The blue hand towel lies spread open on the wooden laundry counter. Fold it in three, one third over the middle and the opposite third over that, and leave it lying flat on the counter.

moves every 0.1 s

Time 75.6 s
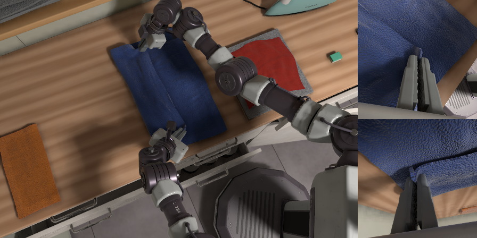C575 R465771391454587485530500405004e544724344 L504771316542571557580500441004e510696222

L502499498500501500500
hold
hold
hold
R503497498500500500540 L501498497500500500540
R503495498500500500540 L501496497500500499540
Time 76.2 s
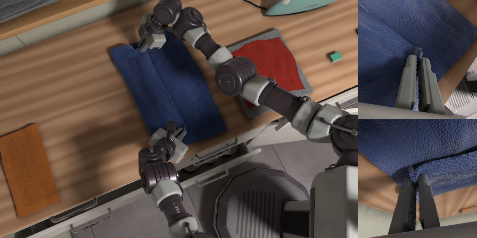C575 R465771391454587485530500405010e544724344 L504771316542571557580500440009e510696222

R504491498500500500540 L500492496500500499540
R505487499500500500537 L501489496500500500539
R511481502 L506483497500501501500
R519477506500499501500 L514479500500502500500
R530478512500498501500 L524480502500502500500
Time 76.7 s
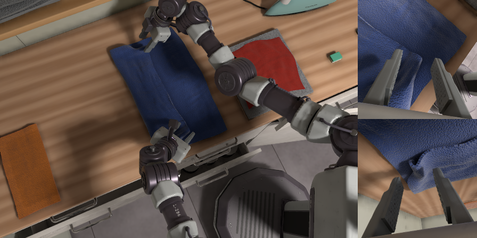C575 R470763393453587485531500405050e543724344 L507763316543571556579500439050e509691220

R538483517500497501500 L531485503500503500500
R543490519500497500500 L534492503500504500500
R543497519500497500500 L534498504500504500500
R540503519500497500500 L532505504500504500500
R537507517 L529508503500503499500
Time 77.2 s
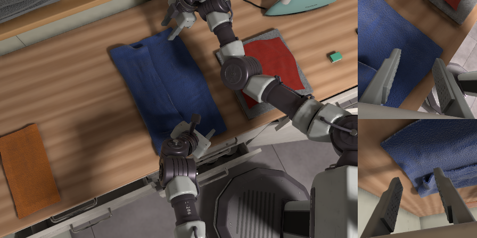C575 R491761403453587483535500406050e548727348 L524762318547571553575500434050e509687219

R529508512500498500500 L523510502500503499500e501513507
R520507507 L515509501
R510504502 L508506499
hold
hold
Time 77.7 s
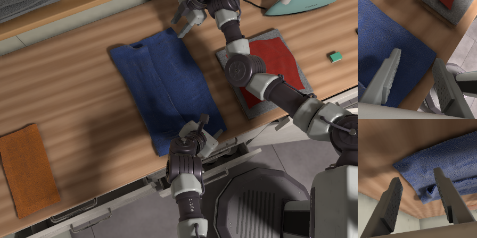C575 R498764407453587482537500407050e552728350 L529765318548571552574499433050e510691221

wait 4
L501499500
hold
L501499499
hold
hold
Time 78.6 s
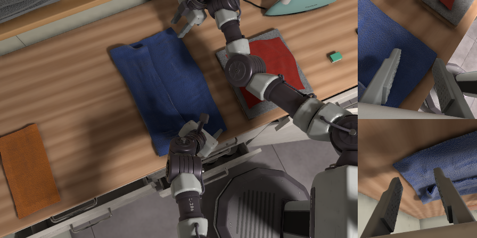C575 R498764407454587482536500407050e552728350 L529765319548571552574499433050e510691221

R493496494 L495496498501499501500
R484494490 L487494497
R475493484500501500500 L480493496501498501500
R469494482 L476493496500497500500
R466495480 L474494496500496500500
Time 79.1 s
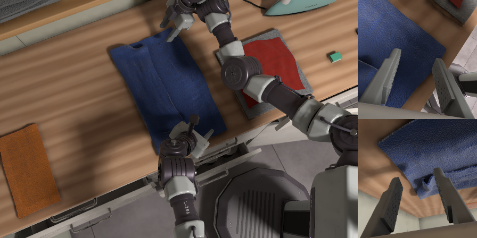C575 R486762401454587482536500407050e548727348 L520762318546571554576500435050e509690220

R467497481500501501500 L474497496500497500500
R468501481 L475502496500497500500
R468505481500501501500 L476505497500497500500
R472511483500501500500 L479511497500497501500
R478515486500501500500 L483515497500497501500
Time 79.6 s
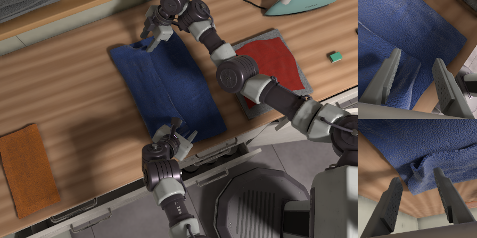C575 R469766393454587483534499406050e545723346 L507766317543571556580500439050e510692221

R487515491 L490516497
R495511495 L496512498
R500505497 L500507499
hold
R502498497
hold
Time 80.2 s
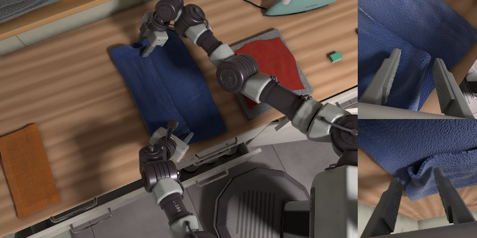C575 R466771391453587483534500406050e545723346 L505770317542571557580500440050e510696223

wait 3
R503497497
hold
hold
L501499498
hold
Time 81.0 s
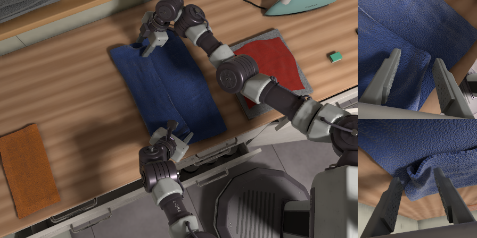C575 R466770391453587483534500406050e544723346 L505770317542571557580500440050e510696223

R502498497500501500460 L501499498501500500460
R502499497500501500460 L502500498501500500460
R502500497501500500460 L502501498500500499460
L502501499500500499460
R502499498500500501460 L502500499500500500462
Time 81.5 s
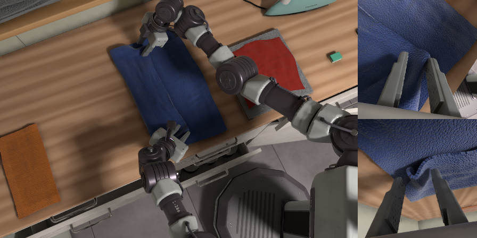C575 R466771391453587484533500406037e544724345 L505771317543570557580500440025e510697223

R502498498500500501460 L502500498
R502498497
R502498497500500500500
hold
R502498498
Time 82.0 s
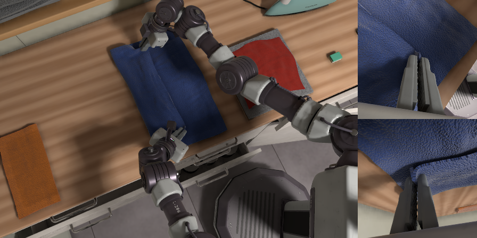C575 R466771391453586483533500406005e544724345 L505771317542570557580500440004e510697222

R501495498502500501500 L501496498499500499500
R501490498505500502500 L501490498498500497500
R500486498509500503500 L501486497496500495500
R499485498514500505500 L500485497494500493500
R499488498516500506500 L501488497493500491500
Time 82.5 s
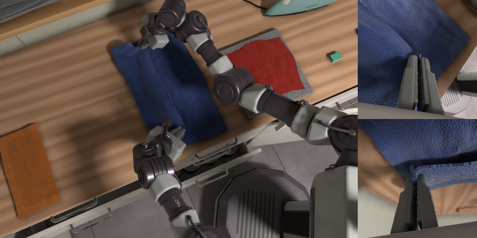C575 R465766391448586497533516407004e543731339 L504766316548570552580490441004e512695226

R500491499516500506500 L501491497494500490500
R500493500512500505500 L502494497495500493500
R500496499507500503500
L503498498499500499500
hold
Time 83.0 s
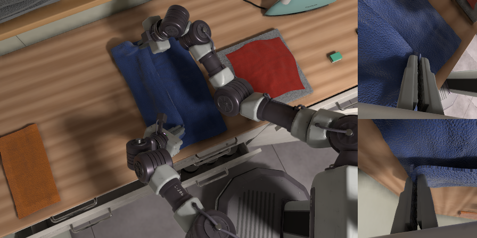C575 R465764391444582509531531410004e544739333 L504764316554569548579480442004e517696234

hold
hold
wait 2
R501498500 L503499495
hold
hold
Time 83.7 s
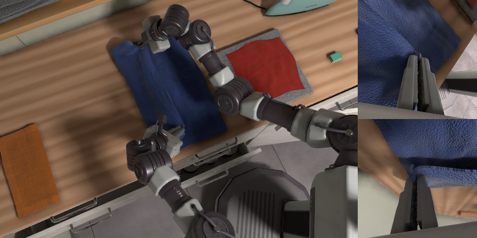C575 R465764391444583508532531410004e544739334 L504764316554569549579480442004e516696233

R501499499
hold
R501498499501500501540 L503499498500500500540
R501496499501500501540 L503497497500500500540
R502495499500500500540 L504495497500500500540
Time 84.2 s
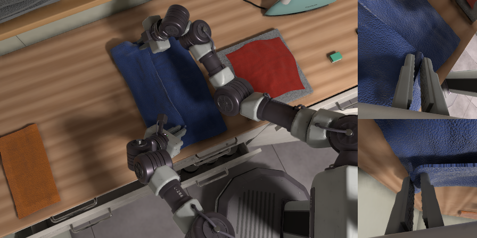C575 R465764392444582509531531410016e544739333 L504764316554569548579480442015e516696233

R508492502497500499538 L507492498501501501539
R517489506494499498500 L514490500503502503500
R529489512492499497500 L522491502504503505500
R538491517490499496500 L531492503504504506500
R544495521490499496500 L535496503504504506500
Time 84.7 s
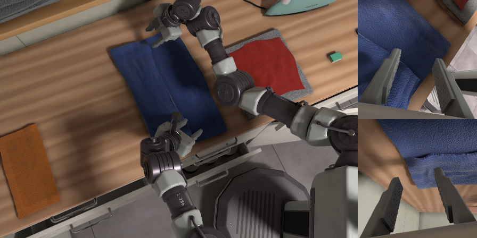C575 R477760398447585497534518407050e543733338 L514760317551570550577489437050e512690226

R544499521491499496500 L535499503504503505500
R541502520492499496500 L533503503504503504500
R536503516492498496500 L529505503504503504500
R529503513493499497500 L523505502503503504500
R521502508495500498500 L516504501502502503500
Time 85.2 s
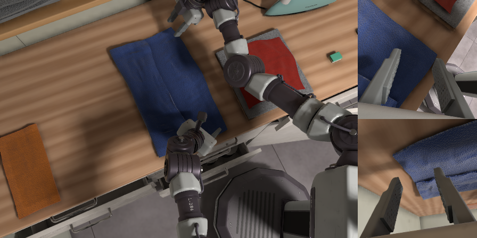C575 R496762407452586483536502407050e550727350 L528763319548571551574499433050e510690221

R512501503 L509501499
L504500498
hold
hold
hold
hold
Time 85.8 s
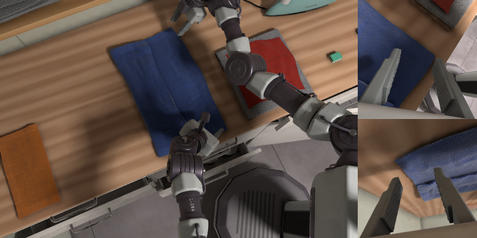C575 R498762408453586483536501407050e552727351 L530763319548571552574499432050e510690221

L500499500
L500500500
hold
hold
L501499499
hold
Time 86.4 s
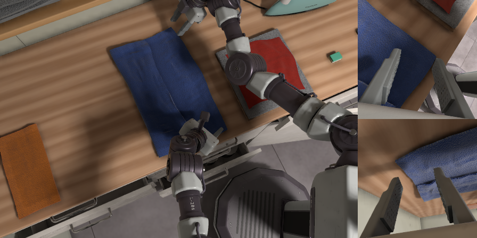C575 R498762408453586483536501407050e552727351 L529763319548571552574499432050e510690221

R500503498499498501500 L503503501500501501500
R496514496498495502500 L507513506500503501500
R494522495498493502500 L510520510500503501500
R494524495499494502500 L510521511500503501500
R494520494499496502500 L509517509500502501500
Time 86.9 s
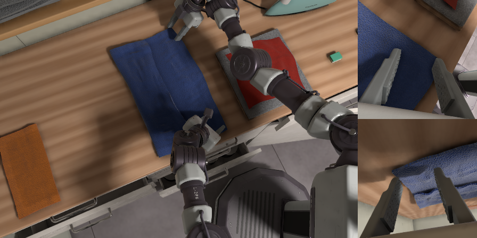C575 R495772407452584476544499410050e556727355 L533771324549572549570500429050e513694227

R494514493 L509513507
R495509494500499501500 L507509504
R498505495 L505506502
hold
hold
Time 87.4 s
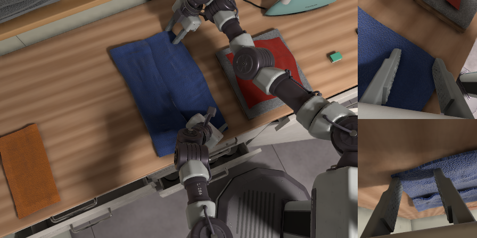C575 R493774405451584475545500411050e557727356 L535774326549571550570501429050e515697231

R500503497
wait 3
R501503495 L501504501
R503503492 L499504505499500500500
R504503489 L497503507
R505503488 L497503506499500500500
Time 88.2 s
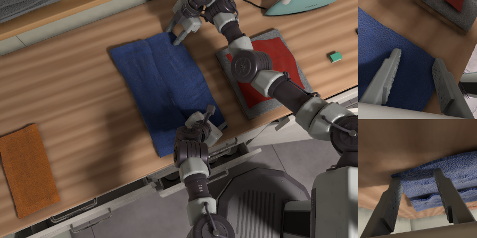C575 R493774404451584476545500411050e556729353 L534774327550571549570500429050e516698233

R504503490 L497503504
hold
hold
hold
R501503497500500499490 L500503500499500501490
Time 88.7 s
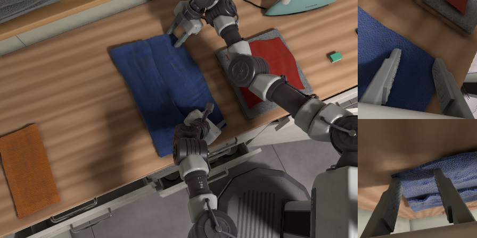C575 R494774402451584476545500411050e554731351 L534774329550571549570500428050e517698235

R501503497500500499490 L500503500499500500490
R501503497500500499490 L501503499499499500490
R501502497500500500490 L501503498500499500490
R501502497500500500490 L501503498500500500490
R501502497500500500490 L501502499499500500490
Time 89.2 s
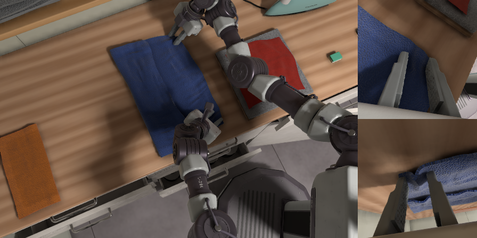C575 R494775402451584476545500411028e554732350 L534774329550571549570500429028e517699235

R501501498500500500490 L502502499499500501490
R500501498500500500490 L502502499500500501490
R501501498500500500491 L502502498500500500491
R501501497500500500493 L502502498499500500493
L502502499499500500495
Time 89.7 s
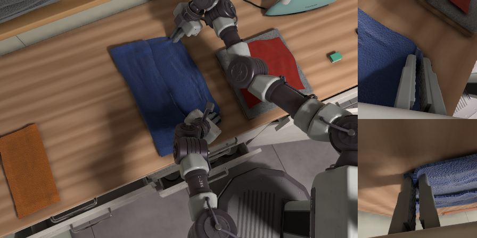C575 R494776402451584475545500411006e554732350 L534775330550572549570500428006e518699235

R500501498
L502502499
R500501498 L502503499
R500502498 L502503500
L502503500500500500490
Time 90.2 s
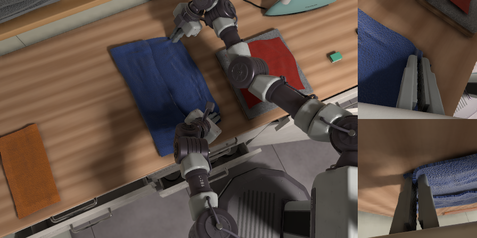C575 R493776402451584476545500411006e554732351 L534775330550572549570500428005e518699236

R500502497
R500503497
hold
hold
L502504500
hold
L502503499
hold
L502504499
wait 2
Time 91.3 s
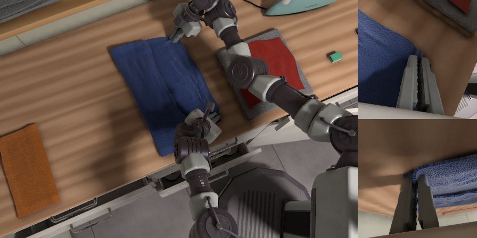C575 R493776401451584476545501411006e554732351 L534775330550571549570501428004e518699236

hold
hold
hold
hold
hold
hold
hold
hold
hold
hold
hold
L502503499
hold
R500503497
L502504499
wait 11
R500502497 L502502499
R498495496501499498500 L500495498499499499500
R495485495503499497500 L498486497
R490473493507499496500 L492475495501498498500
R487465490511498495500 L487467492503498497500
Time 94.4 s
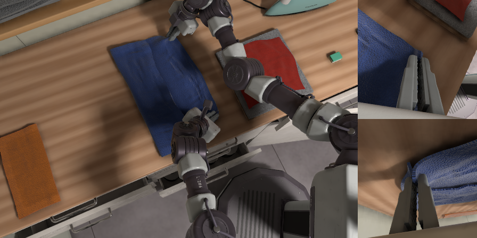C575 R490769400456587481546504411006e551731348 L532769330550570550571499430004e517696234

R481466487514497493500 L480466489505497496500
R476470486516497493500 L476470488506496495500
R475478487516497492500 L473477488507495495500
R474485487516497492500 L474483488507494495500
R473491488517497492500 L474489488507494495500
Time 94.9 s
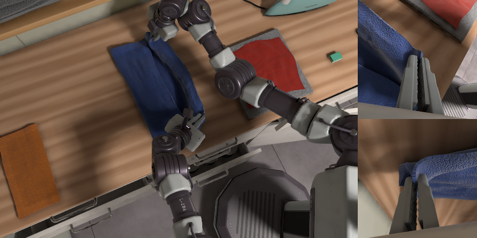C575 R477758394470595505553521418006e543726343 L518756324551560562577501436004e510693222

R473496487518497492500 L475494488507494494500
R474502486518497492500 L475501488507494494500
R475508486517497492500 L475507489508494494500
R477515488516497493500 L477513489507494495500
R480518490514497493500 L479516489506495495500
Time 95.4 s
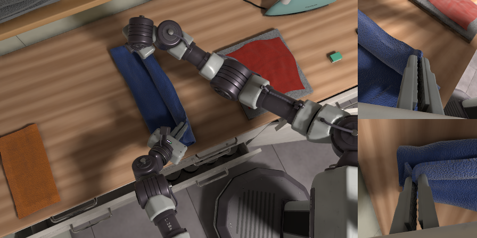C575 R462762389484593532561535429006e539722340 L505759319550546573583500444004e507703213

R485516492511498495500 L484515492505496496500
R490511494509498497500 L489513494504497498500
R496506496 L495507496502498499500
R500501497502499500500
hold
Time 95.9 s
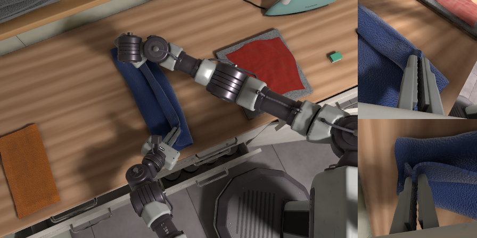C575 R458767388488590542565539434006e536719337 L500764317549541577584499446004e508710212

hold
L501499499500499500500
hold
R503499497 L501499498
hold
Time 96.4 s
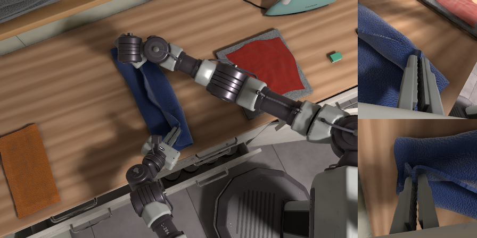C575 R458767387488590542565539434006e536719337 L500764317549541577585499447004e508710212

R503499497
hold
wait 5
R498496496499500503530 L496497496500500500532
R491493493497500506500 L490495493499500501500
R482489490495500510500 L481492488498499502500
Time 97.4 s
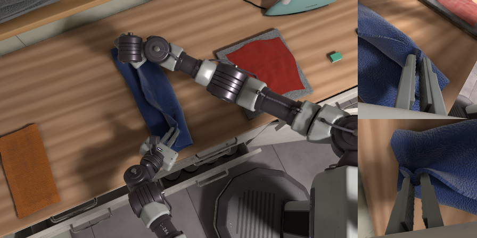C575 R456766386484590540563540433016e536719337 L498763316549542577584499446011e508709212

R476486487494500514500 L475490484497498502500
R476484485494500515500 L471489480496498502500
R480483484494500515500 L472488479495497503500
R487479485495500514500 L473485479494497504500
R494476487495500512500 L476483477493497504500
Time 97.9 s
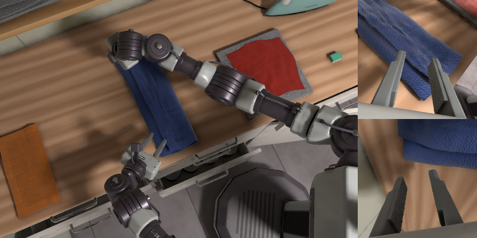C575 R444758380462587531552548429036e536722335 L483758308543550575587499450036e507702212

R501473488496500509500 L480478477494497504500
R507472488497500507500 L485475477494497503500
R511474489498500505500 L490475478495498503500
R512476490499500503500 L493475480496498503500
R511480493 L496479484497498502500
